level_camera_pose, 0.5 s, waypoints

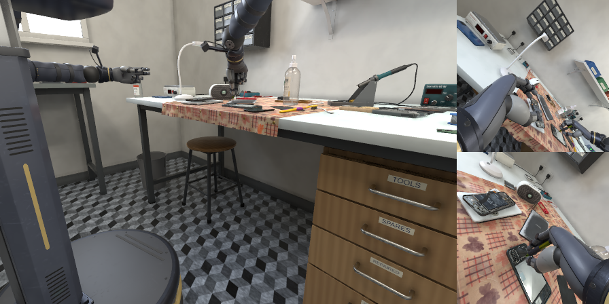R 19 38 958, 1 99 16, 14 -16 98, 10, tips 14 35 124, 23 61 126, 6 59 125, -10 43 56, -22 42 51. L -382 -48 1110, 97 0 -24, -24 0 -97, 35, tips 15 -22 124, 24 -72 125, 6 -72 125, -10 -40 66, -22 -39 59. Base. Camera 856, 0 29 96, 100 0 0
R505509489501599516514484598010t500500500i500500500m500500500r500500500l500500500 L404488527597500476476500403035t500500500i500500500m500500500r500500500l500500500 B500500500

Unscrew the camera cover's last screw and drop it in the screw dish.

R504510490511599510576485563022t501493500i500505500m500507500r500497506l501498505 L404488528597500476476500403035t500499500l500500499
